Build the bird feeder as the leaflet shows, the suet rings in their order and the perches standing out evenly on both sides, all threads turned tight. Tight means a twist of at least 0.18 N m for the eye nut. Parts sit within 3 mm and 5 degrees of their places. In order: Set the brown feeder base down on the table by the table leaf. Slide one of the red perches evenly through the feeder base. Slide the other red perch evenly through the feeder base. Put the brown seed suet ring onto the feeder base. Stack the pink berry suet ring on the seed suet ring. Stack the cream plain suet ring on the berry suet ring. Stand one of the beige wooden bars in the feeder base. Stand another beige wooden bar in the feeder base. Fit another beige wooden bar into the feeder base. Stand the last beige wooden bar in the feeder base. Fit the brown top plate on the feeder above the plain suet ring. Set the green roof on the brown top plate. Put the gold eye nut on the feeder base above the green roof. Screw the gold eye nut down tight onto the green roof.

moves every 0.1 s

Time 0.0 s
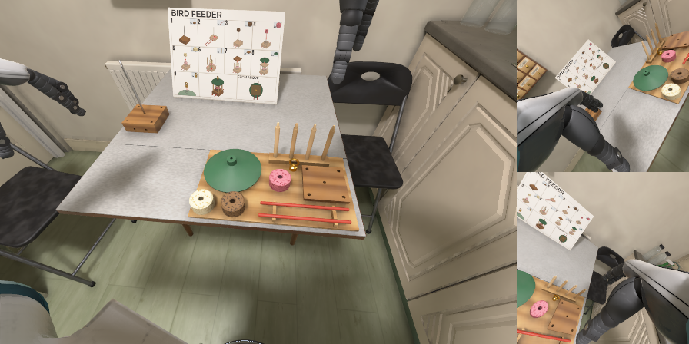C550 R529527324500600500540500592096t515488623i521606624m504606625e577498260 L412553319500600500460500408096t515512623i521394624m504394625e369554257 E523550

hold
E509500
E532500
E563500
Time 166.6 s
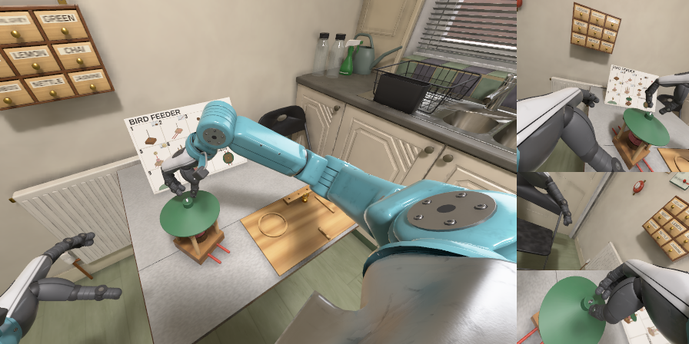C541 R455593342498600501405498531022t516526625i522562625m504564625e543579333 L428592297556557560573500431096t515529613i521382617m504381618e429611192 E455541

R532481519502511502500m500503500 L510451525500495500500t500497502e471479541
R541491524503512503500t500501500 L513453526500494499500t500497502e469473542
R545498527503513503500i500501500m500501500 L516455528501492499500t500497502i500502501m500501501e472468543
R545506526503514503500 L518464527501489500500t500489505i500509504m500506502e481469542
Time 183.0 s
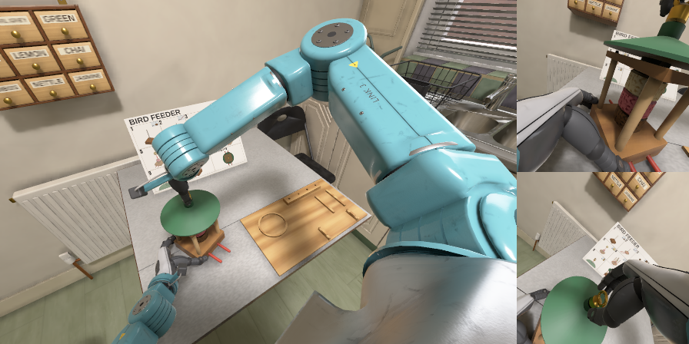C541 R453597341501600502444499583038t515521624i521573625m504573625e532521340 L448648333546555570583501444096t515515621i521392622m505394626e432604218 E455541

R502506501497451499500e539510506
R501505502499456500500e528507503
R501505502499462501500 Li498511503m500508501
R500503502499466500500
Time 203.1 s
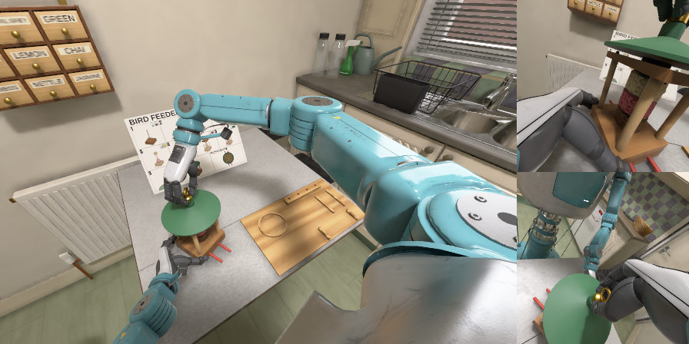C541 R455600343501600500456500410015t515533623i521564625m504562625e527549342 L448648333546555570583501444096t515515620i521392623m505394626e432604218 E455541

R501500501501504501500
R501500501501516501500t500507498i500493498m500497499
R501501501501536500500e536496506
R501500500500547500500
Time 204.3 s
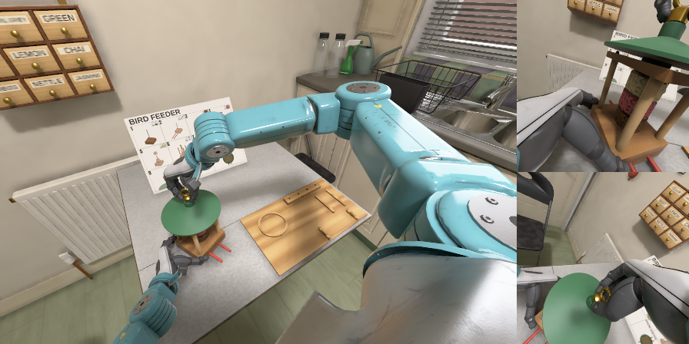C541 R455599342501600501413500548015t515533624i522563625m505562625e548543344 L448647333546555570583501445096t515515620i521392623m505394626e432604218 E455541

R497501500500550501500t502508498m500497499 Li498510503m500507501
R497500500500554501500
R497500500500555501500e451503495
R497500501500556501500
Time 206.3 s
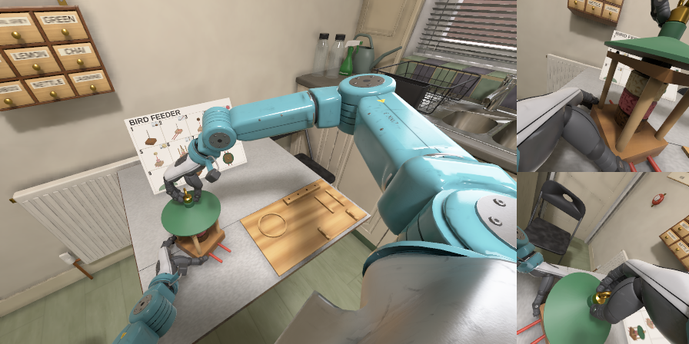C541 R455601342501600501400501503023t515528624i521566625m505566626e549540344 L448648333546555570583501445096t515515620i522392623m505394626e432604218 E455541

R500499502500462501500
R500499502500459500500e486520501
R500500502500455500500
R500501501499451500500m499500500
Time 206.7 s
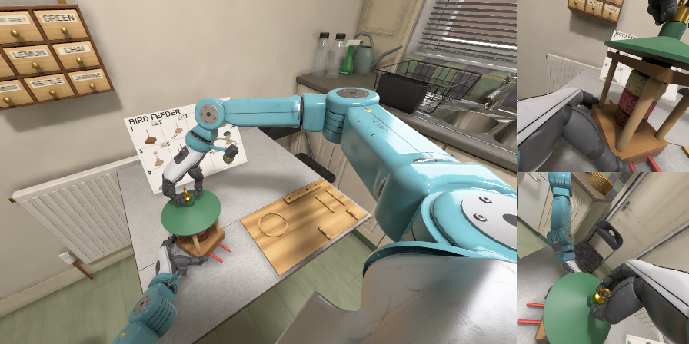C541 R455600343500600501417501444024t515528624i521567625m505566626e544545344 L448647333546555570583501444096t515515620i522392623m505394626e432604217 E455541

R500500501500448500500t501501500m499498499
R500500501500459500500t501505500i500499500m500494499
R499500501500477500500m500495500
Rt500504500m500501500
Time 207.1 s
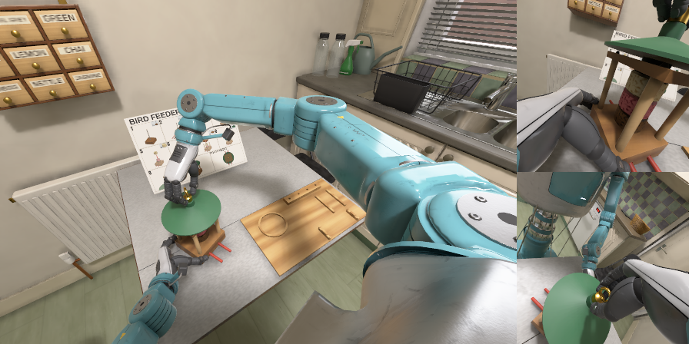C541 R455599343499600500454500411018t515532624i521566626m504563626e529548342 L448647333546555570583501445096t515515620i522392623m505394626e432604218 E455541

R501500500501501499500t500501499i500497499m500500499
R501501500501519499500t500504499i500495499m500499499
R500501500501539500500t500506498i500494498m500497499e539494505
R501500500500548501500
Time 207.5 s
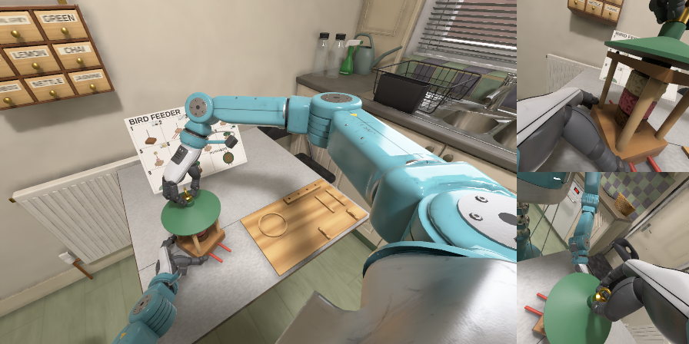C541 R455600343501600502425502434015t515534623i522564625m504563625e536548343 L448648333546555570583501444096t516515620i522392623m505394626e432604218 E455541

R500500500500548501500t501505498i499495498m500497499
R499500500500545501500i499495499
R499500500500542501500e519486500
R500500499500540501500
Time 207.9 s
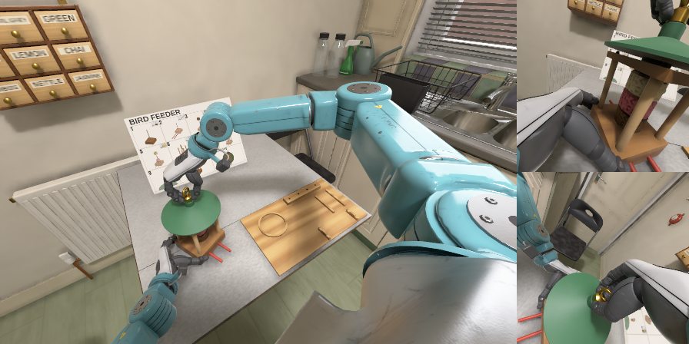C541 R455600342501600501400501492014t515534623i522564625m504562625e549543344 L448647333546555570583501445096t516515620i522392623m505394626e432604218 E455541

R499500499500540501500e506498500
R499500500500541501500
R498499500500543501500t501506499i499495499
R498499500500547501500
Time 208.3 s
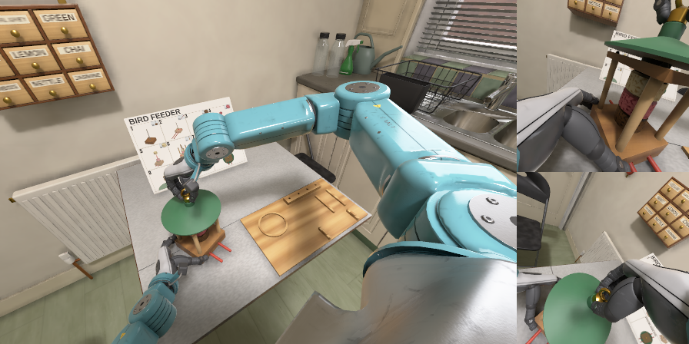C541 R455599342501600501414501551015t515533623i521563625m504562625e548543344 L448647333546555570583501445096t516515620i522392623m505394626e432604218 E455541

R498500500500552501500
R497500501501554501500t501508498i500495499m501497500e455503497
R497500501501555501500
R498500501500555501500
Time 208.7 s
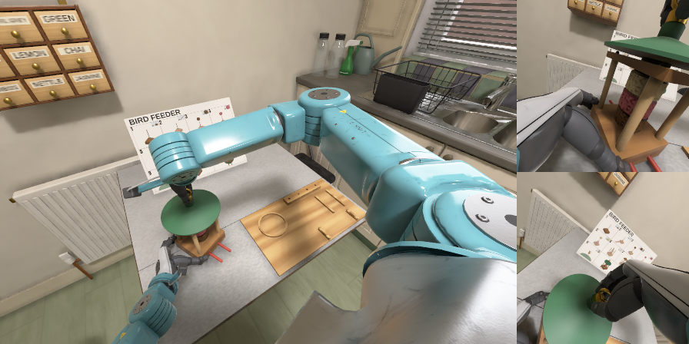C541 R454600342499600501477499597014t514533624i522562625m504562625e531545343 L448648333546555570583501445096t516515620i522392623m505394626e432604218 E455541

R498500501500554500500t502508498m500498499e451499488
R499500501500540499500t501503499i500499499m500499499e462490489
R499500501501522499500t501500500i500501500m500501500
R500500500500507500500t500499500i500502500m500501500e492493497
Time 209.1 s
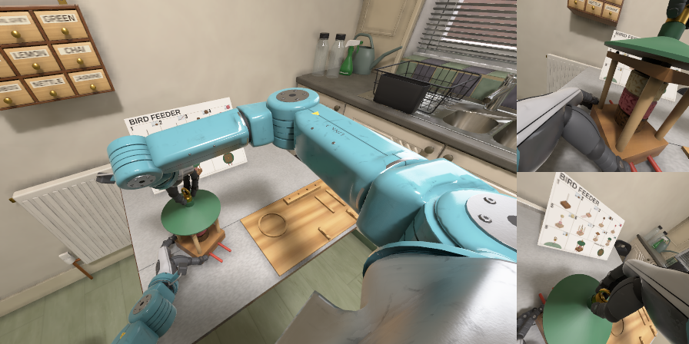C541 R454600342500600501524499597016t514532624i522563625m504562625e516544339 L448648333546555570583501444096t516515620i522392623m505394626e432604218 E455541

R500500500500498500500t501499500i500502500m500502500
R500500500500479500500t501499500i500502500m500502500e516490506
R500501500499459499500t501499500i500501500
R502500500499448499500
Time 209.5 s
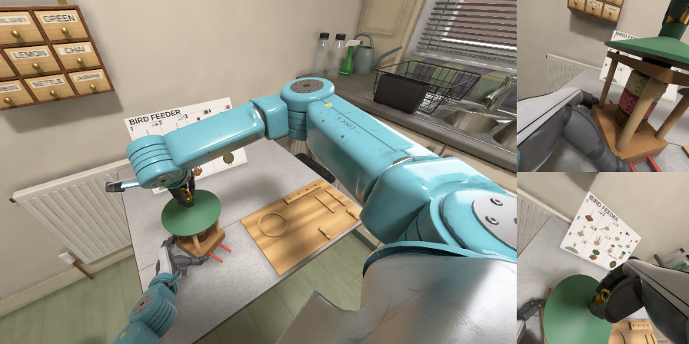C541 R453600342500600501486499599020t515530624i522565625m504565625e522541341 L448648333546555570583501444096t515515620i522392623m505394626e432604218 E455541

R502500499500445500500
R502500499500445500500
R502500500500445499500
R502500501499449500500m500501500
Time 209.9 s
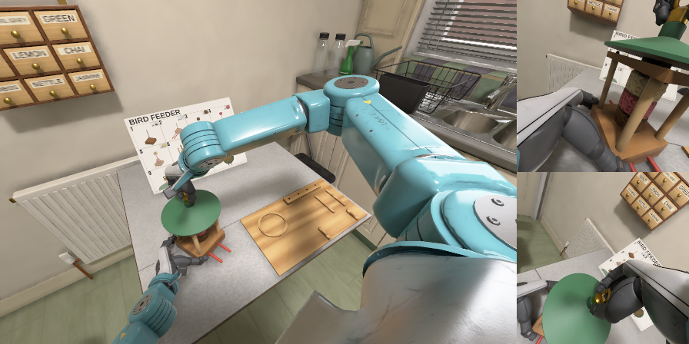C541 R454600342501600501419500558021t515529624i522565625m504565625e543540344 L448648333546555570583501444096t515515620i522392623m505394626e432604218 E455541

R502500501499454500500t500499500e524495499
R501500501499457500500i499501500m500501500
R501500502499460500500t500498500
R501500502499462500500
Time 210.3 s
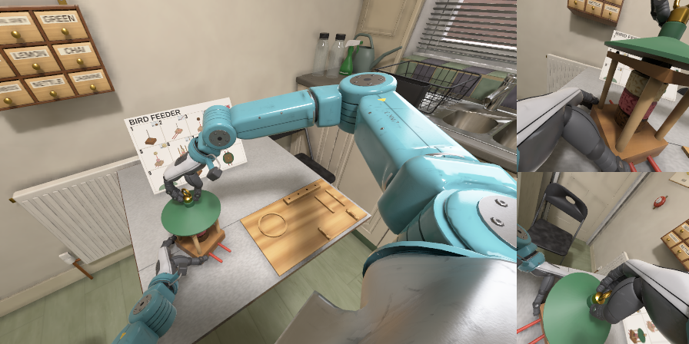C541 R455600342501600501400501500023t515528624i521567625m504566625e549539344 L448648333546555570583501444096t515515620i522392623m505394626e432604218 E455541

R500500502500462500500
R499500502500458500500e486521500
R500500501500454500500
R501501501499450500500
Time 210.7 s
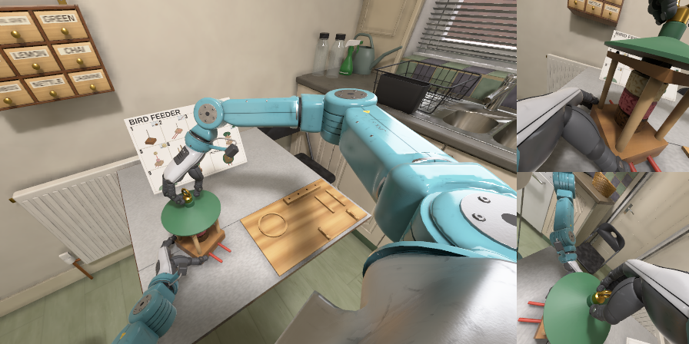C541 R455600343500600501420501441024t515527624i521567625m504566625e543546344 L448648333546555570583501444096t515515620i522392623m505394626e432604218 E455541

R500500501500449500500t500501500i500501500m500498500
R499500501500462500500t500504500m500495500
R499500500500480500500m500499500
R500500501501492500500t500504500m500501499
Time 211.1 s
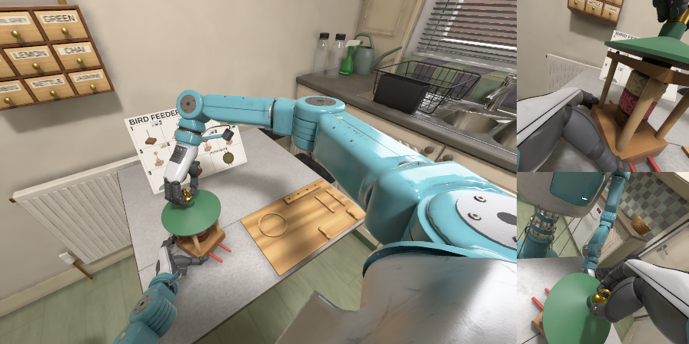C541 R455600343499600500455500411020t515531624i521568625m504564626e529549342 L448648333546555570583501444096t515515620i522392623m505394626e432604218 E455541

Rt500499500m500499499
Rt500503499i500497499m500496499
R500500500t501507498i500494499m500495499
Rt501508498m500495499
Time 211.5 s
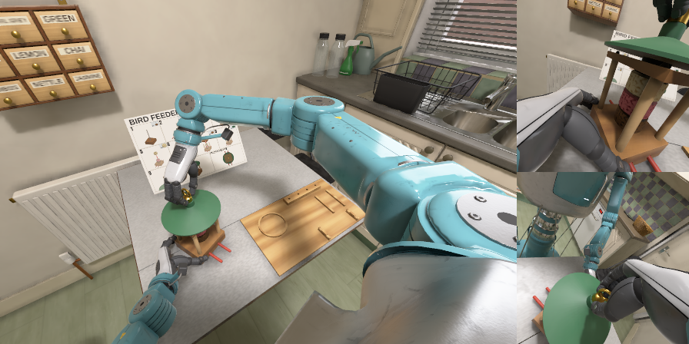C541 R455600343499600501456501410016t515533623i521565625m504563625e528549342 L448648333546555570583501444096t515515620i522392623m505394626e432604218 E455541

Rt500503499i500498500
R501500500499502499500
R501501500499506499500
R501501500500523499500t501504499i500497499e521496505
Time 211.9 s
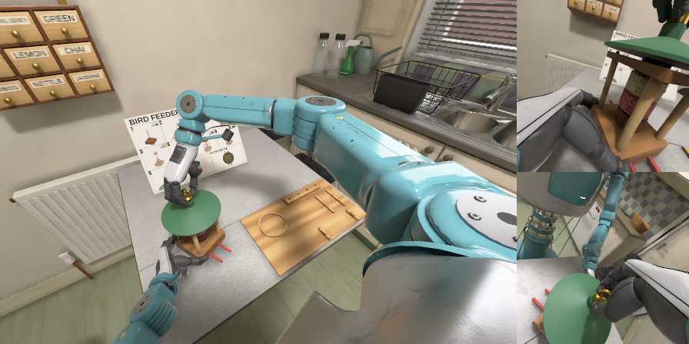C541 R455600343500600500449501414016t515533623i521565625m504563625e529549342 L448648333546555570583501444096t515515620i522392623m505394626e432604218 E455541

R501501500500541499500t501505499i500497499
R501501499500549500500t501506498i500496499m500495498
R500500499500548501500
R500500499500545501500e528486500
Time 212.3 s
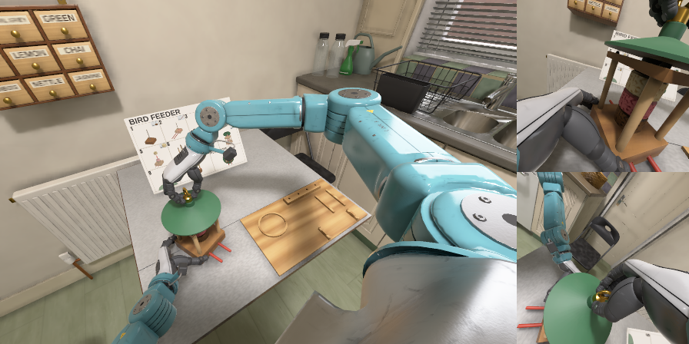C541 R455600342502600500406502466014t515534623i522564624m504563625e545546344 L448648333546555570583501444096t515515620i522392623m505394626e432604218 E455541

R500500499500542501500t501506499
R500500499500541501500
R499500499500541500500
R499500499500542500500
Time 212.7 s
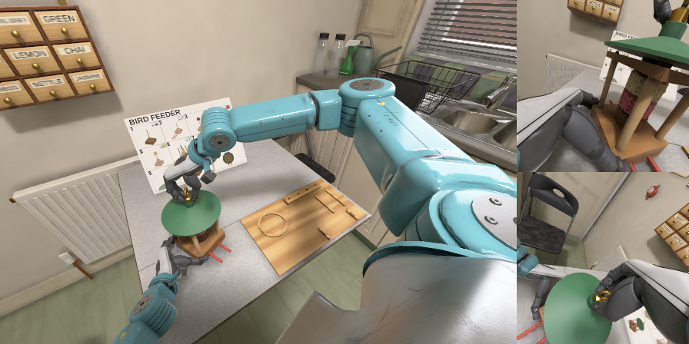C541 R455600342502600500403502526014t515534623i522564624m504563625e550541344 L448648333546555570583501444096t515515620i522392623m505394626e432604218 E455541

R498500500501545501500
R498500500501549501500
R497500500500552500500
R497500501500553500500
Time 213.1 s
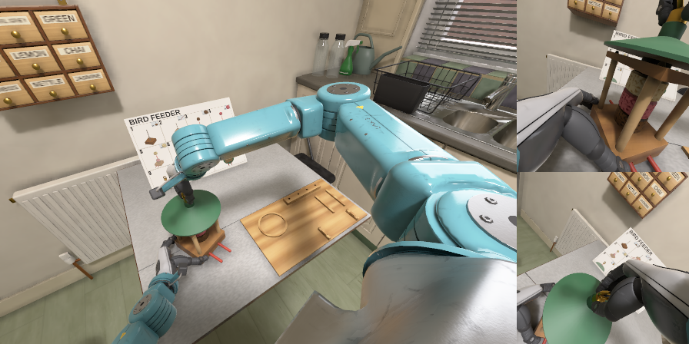C541 R454600342501600500445501583014t515534624i521563624m504562625e540543344 L448648333546555570583501444096t515515620i522392623m505394626e432604218 E455541

R497500501501553500500
R498500501501554500500t502508498m501495499e450504490
R498500501501546500500t501505499i500498500m500498500e457497489
R499500501500528499500t500501500i500499500m500501500
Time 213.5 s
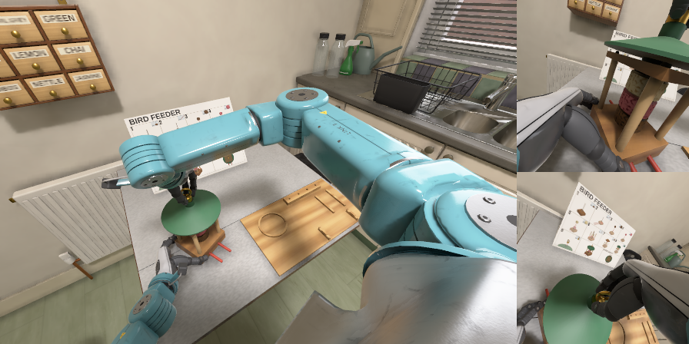C541 R454600342500600501511499599015t514533624i522563625m504562625e521545341 L448648333546555570583501444096t516515620i522392623m505394626e432604218 E455541

R499500501500512499500t500499500i500501500m500502500e488493496
R500500500500502500500t501499500i500502500m500502500
R500500500500488500500t501499500i500503500m500502500e508491503
R501501500499468500500i500501500
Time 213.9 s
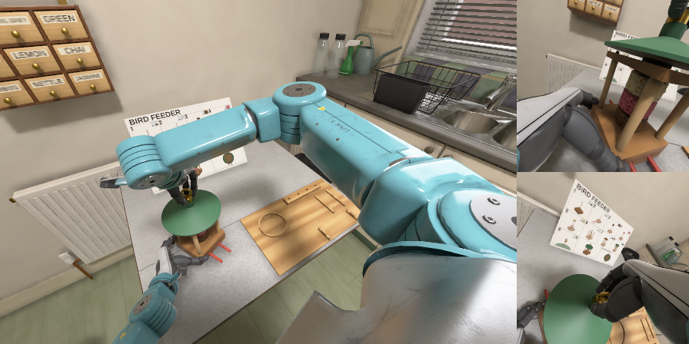C541 R454600342501600501503499600019t515531624i522565625m504564625e519542340 L448648333546555570583501444096t515515620i522392623m505394626e432604218 E455541

R501500500499453500500i500499500
R502500499499447500500i500497500
R502500499499446500500t500500499i500498500
R502500500499446500500t499501499
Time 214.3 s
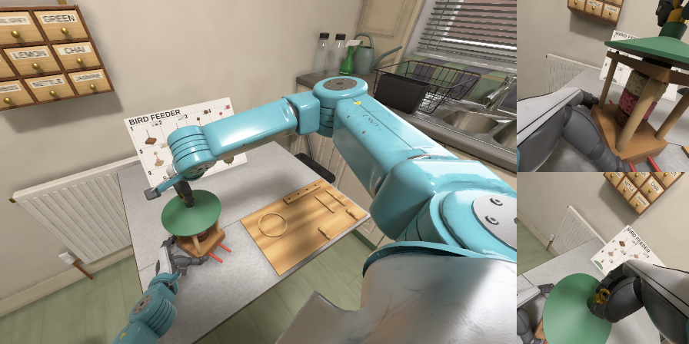C541 R454600342501600500433501574019t515531624i522563625m504564625e538541344 L448648333546555570583501444096t515515620i522392623m505394626e432604218 E455541

R502500501500449500500e538497501
R502500501499454501500
R501500501499457500500i500499499
R501500501499459500500i500498499
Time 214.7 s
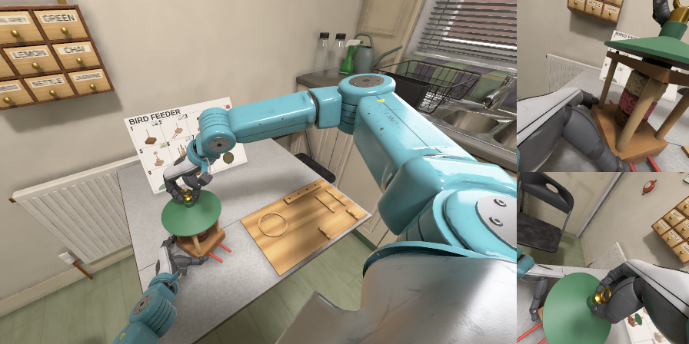C541 R455600342502600501401502516019t514531623i522565625m504564625e549540344 L448647333546555570583501444096t515515620i522392623m505394626e432604218 E455541

R501500502499460501500
R500500502499460501500
R500500502499457500500i499497500e483519500
R500500502499453500500i499496499
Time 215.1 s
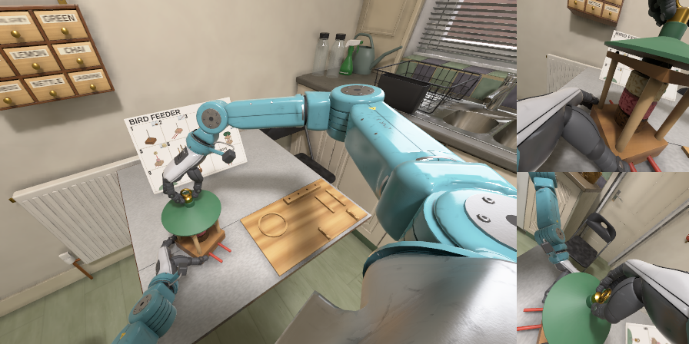C541 R455600342501600500410501456019t514531623i521565625m504565625e546544344 L448648333546555570583501444096t515515620i522392623m505394626e432604218 E455541

R501501502499450500500
R500501501500450500500t501499501i499500500m500498500
R500500501500463500500m500499500
R500500501500480500500t501503500i500498500m501498500
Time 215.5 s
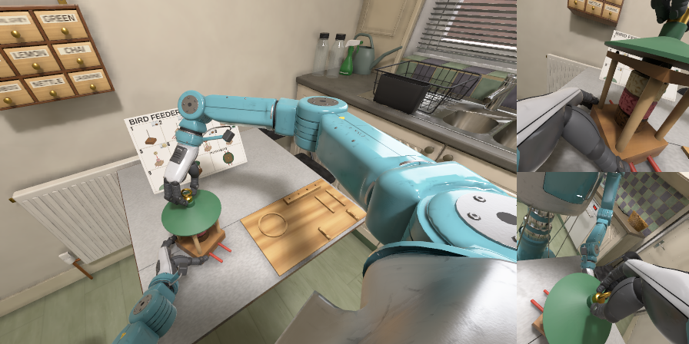C541 R455600343500600500452500412020t515530624i520566625m504564625e530549342 L448648333546555570583501444096t515515620i522392623m505394626e432604218 E455541

Rt501507498i500495499m501498499
R500500501500504500500t501508498m500497499
R501500500501523499500t501508498i500494499m500496499
R501500500501541499500e540493506
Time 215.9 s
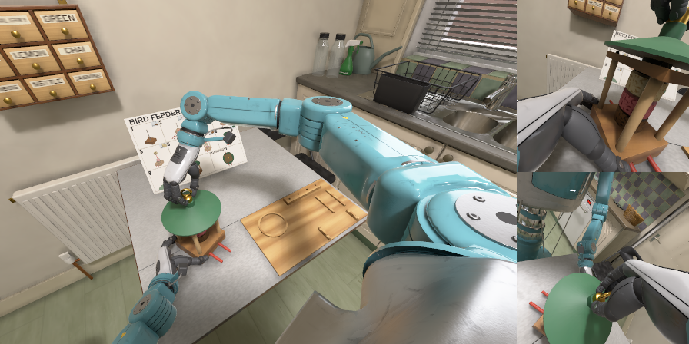C541 R455600343501600501436501423015t515534623i521564625m504564626e532549343 L448648333546555570583501444096t515515620i522392623m505394626e432604218 E455541

R501500500501549500500m500495498
R500500500500550501500t501506498
R499500499500547501500i499494498
R499500499500543501500
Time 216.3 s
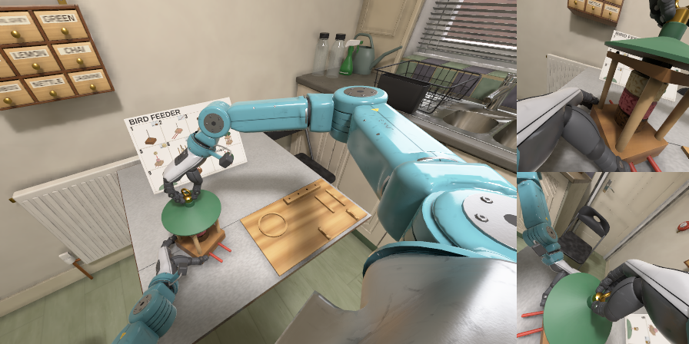C541 R455600342502600500402502483014t515534623i521563625m504563625e547545344 L448648333546555570583501444096t515515620i522392623m505394626e432604218 E455541

R499500499500540501500
R499500499501540501500
R499500500501542500500
R499500500500546501500
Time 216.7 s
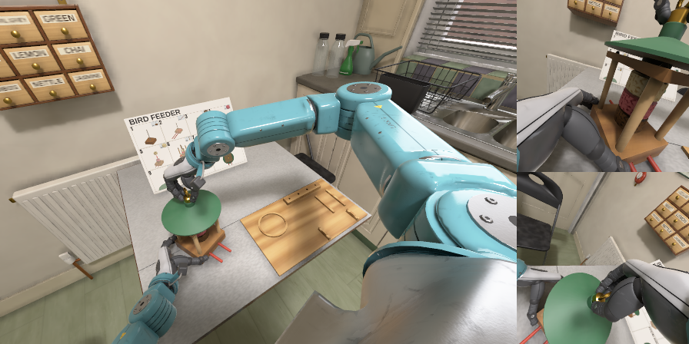C541 R455600342502600500409501542014t515534623i521563625m504562625e549543344 L448648333546555570583501444096t515515620i522392623m505394626e432604218 E455541

R498500500500550501500
R498500501501552501500
R497500501501553500500e455502497
R498500501500554500500
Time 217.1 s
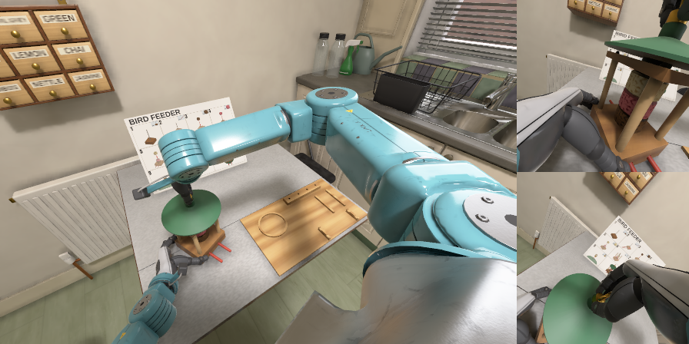C541 R454600342500600500464500593014t515533623i521562624m504562625e534545343 L448648333546555570583501444096t516515620i522392623m505394626e432604218 E455541

R498500501500554500500
R499500500501544499500t501504499i500499500m500499500e459499489
R499500500501526499500t500501500i500501500m500499500
R499499500500511500500t500499500m500501500e489492497
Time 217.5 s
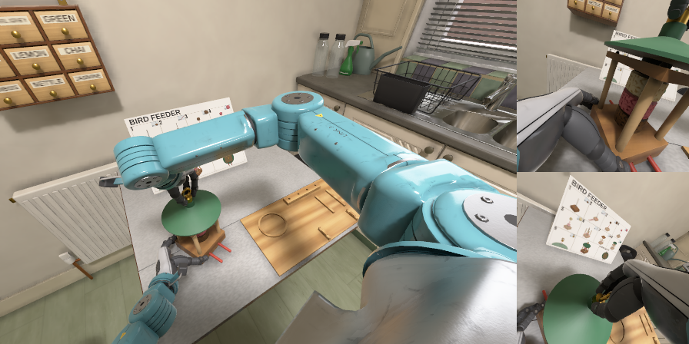C541 R454600342501600501516499599016t514532624i521563625m503563625e519546340 L448648333546555570583501444096t515515620i522392623m505394626e432604218 E455541

R500500500499501500500t501498500i500502500m500501500
R500500500500486500500t501499500e510490504
R500500500500465500500
R502500500499452499500i500499500m500501499
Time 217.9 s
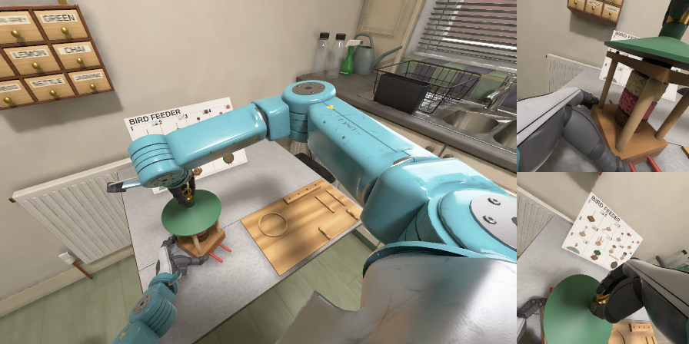C541 R454600342501600500484500599019t515530624i521564625m503564625e523542341 L448647333546555570583501444096t515515620i522392623m505394626e432604218 E455541

R502501499499447499500
R502501500499446500500
R502500500499446500500
R502500500499449501500
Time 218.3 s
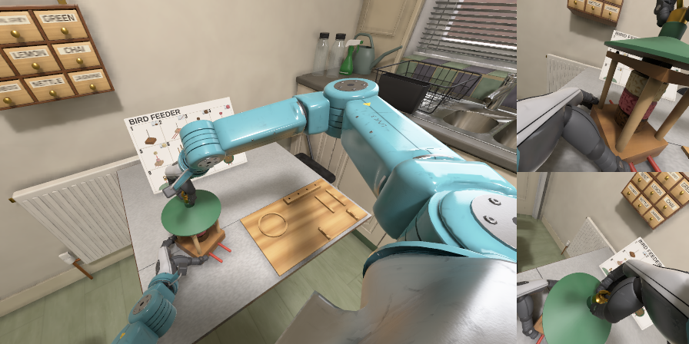C541 R454600341502600500419501558019t515530624i521564625m503565624e543542344 L448647333546555570583501444096t515515620i522392623m505394626e432604218 E455541

R502500501499453501500e525496499
R502500501499457500500
R501500502499459500500
R500500502499460501500
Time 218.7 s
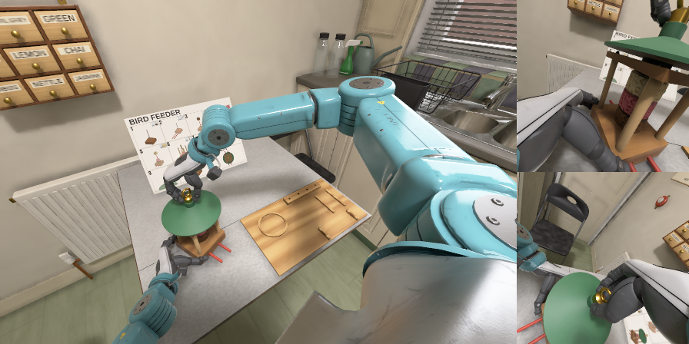C541 R455600342502600501400502499020t515530624i521565625m503565624e549541344 L448648333546555570583501444096t515515620i522392623m505394626e432604218 E455541

R500500502499460501500i500497499
R500500502499457500500
R500500502499454500500
R500500501499451500500i499496499
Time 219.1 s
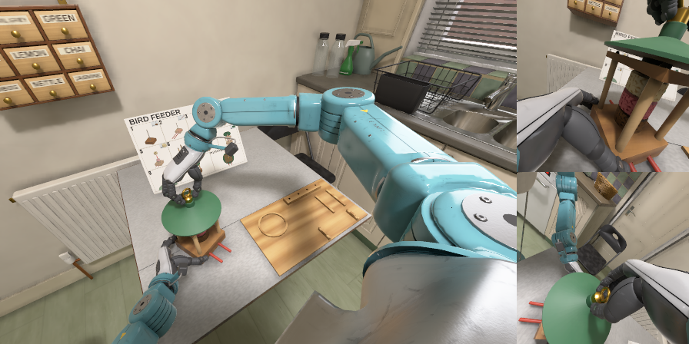C541 R455600343501600500421501439020t515530624i521565625m503565624e542545344 L448648333546555570583501444096t515515620i522392623m505394626e432604218 E455541

R501500501500451500500t500501501i500499500m501499501
R500500501500464501500t500503501i500501501m501497501
R500500501500481500500m500496500
Rt500501500i500499500m500501500
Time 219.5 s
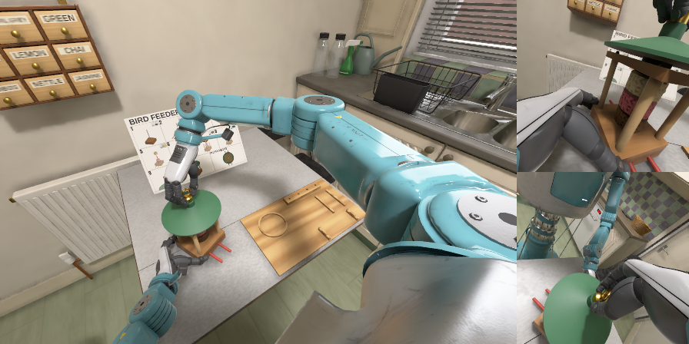C541 R455600343500600500455500411017t515532625i521566626m504563625e528548342 L448648333546555570583501444096t515515620i522392623m505394626e432604218 E455541

Rt500505498i500495498m500500499
Rt500504498i500496498
R500500500500499500500i500495499m500497499
Rt500504499
R500500500500500500500t500506499i500494499
